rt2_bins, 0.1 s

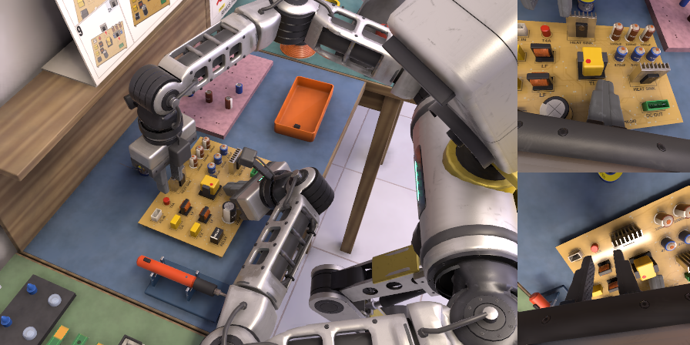R 507 -61 831, 0 0 -100, -46 -89 -1, 26. L 401 -91 789, 67 -41 -62, -52 -86 0, 0. Base. Camera 292 487 1535, 7 -64 -76, -99 -14 3

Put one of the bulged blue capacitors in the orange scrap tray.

0 124 123 128 127 128 103 194 128 128 128 128 128 128 255 128 128 128
